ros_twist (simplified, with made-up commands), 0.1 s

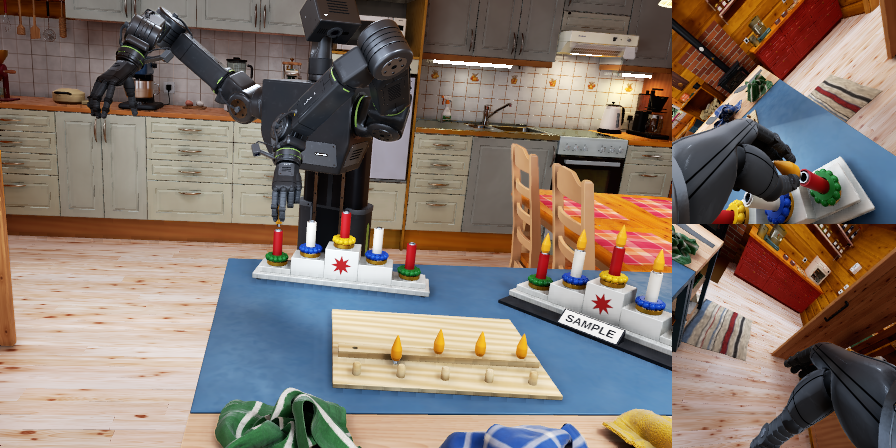R 494 -283 336, 0 0 -100, 100 0 0, 81, tips 13 -10 103, 18 89 104, 3 90 105, -11 90 102, -24 88 86. L 407 93 142, 0 0 -100, -89 -46 0, 10, tips 13 -27 104, 20 -50 105, 5 -50 105, -9 -35 47, -18 -35 43. Base. Camera 1519 724 480, -88 -39 -26, -42 91 7

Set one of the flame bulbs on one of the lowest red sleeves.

right_twist: {linear: {x: 0.000, y: 0.000, z: 0.000}, angular: {x: 0.00, y: 0.00, z: 0.00}}
right_gripper: {position: 0.081}
right_thumb: {thumb_x: 0.000, thumb_y: 0.000, thumb_z: 0.000}
right_index: {index_x: 0.000, index_y: 0.000, index_z: 0.000}
right_middle: {middle_x: 0.000, middle_y: 0.000, middle_z: 0.000}
right_ring: {ring_x: 0.000, ring_y: 0.000, ring_z: 0.000}
right_little: {little_x: 0.000, little_y: 0.000, little_z: 0.000}
left_twist: {linear: {x: -0.007, y: -0.004, z: -0.018}, angular: {x: 0.09, y: -0.17, z: 0.00}}
left_gripper: {position: 0.000}
left_thumb: {thumb_x: 0.000, thumb_y: 0.000, thumb_z: 0.000}
left_index: {index_x: 0.000, index_y: 0.000, index_z: 0.000}
left_middle: {middle_x: 0.000, middle_y: 0.000, middle_z: 0.000}
left_ring: {ring_x: 0.000, ring_y: 0.000, ring_z: 0.000}
left_little: {little_x: 0.000, little_y: 0.000, little_z: 0.000}
cmd_vel: {linear: {x: 0.000, y: 0.000}, angular: {z: 0.00}}
